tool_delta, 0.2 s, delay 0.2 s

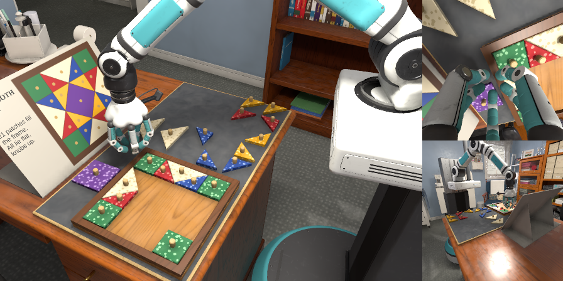R -212 613 738, 0 100 0, -24 0 -97, 28, tips 0 -22 146, 21 -7 146, 13 18 146, -13 18 146, -21 -7 146. Base. Camera 704, 0 63 78, 100 -1 0

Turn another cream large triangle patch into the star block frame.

R482406500501500497499t500500500i500500500m500500500r500500500l500500500 B500500500
